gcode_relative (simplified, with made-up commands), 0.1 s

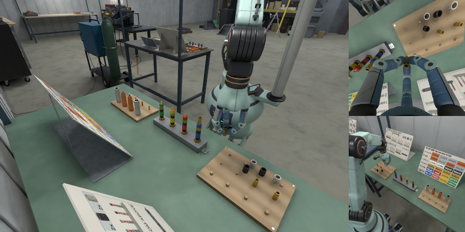R 414 217 160, 1 1 -100, 80 60 1, 7, tips 0 -12 146, 9 5 146, -11 6 146. Base. Camera 833 404 496, -59 -58 -56, -71 70 2

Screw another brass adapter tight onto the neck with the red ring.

G91 G1 X-2.0 Y-23.3 Z7.8 A-0.1 B-0.4 C2.6 S0.0
M100 (thumb) 0.0 1.1 -0.3
